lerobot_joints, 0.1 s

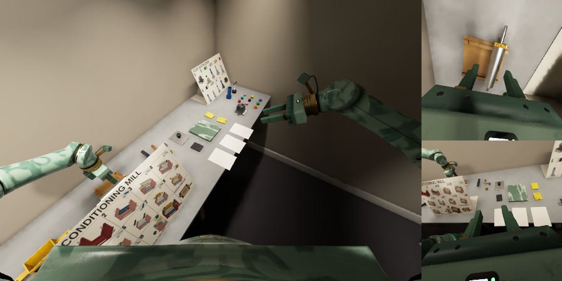R joints 56 60 -54 100 -87 61 -62, 502 -201 397, 30 77 -57, 93 -37 0, 42. L joints 47 63 -79 73 -121 67 -37, 397 487 99, 1 1 -100, -51 -86 -1, 56. Torso joints 500. Base. Head 0 50. Camera 101 0 733, 64 0 -77, 0 -100 0
{"right_j1.pos": 56.0, "right_j2.pos": 59.6, "right_j3.pos": -54.4, "right_j4.pos": 100.2, "right_j5.pos": -86.9, "right_j6.pos": 61.2, "right_j7.pos": -61.5, "right_grip.pos": 39, "left_j1.pos": 47.4, "left_j2.pos": 62.7, "left_j3.pos": -78.6, "left_j4.pos": 73.0, "left_j5.pos": -120.5, "left_j6.pos": 67.0, "left_j7.pos": -36.9, "left_grip.pos": 51, "t1.pos": 499.7, "forward.pos": 0.0, "left.pos": 0.0, "turn_left.pos": 0.0, "pan.pos": 0.1, "tilt.pos": 50.0}

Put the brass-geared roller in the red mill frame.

{"right_j1.pos": 56.0, "right_j2.pos": 59.6, "right_j3.pos": -54.4, "right_j4.pos": 100.2, "right_j5.pos": -86.9, "right_j6.pos": 61.3, "right_j7.pos": -61.6, "right_grip.pos": 39, "left_j1.pos": 47.3, "left_j2.pos": 62.0, "left_j3.pos": -78.6, "left_j4.pos": 72.5, "left_j5.pos": -120.8, "left_j6.pos": 66.8, "left_j7.pos": -36.5, "left_grip.pos": 51, "t1.pos": 499.7, "forward.pos": 0.2, "left.pos": -0.2, "turn_left.pos": 0.0, "pan.pos": 0.1, "tilt.pos": 49.9}
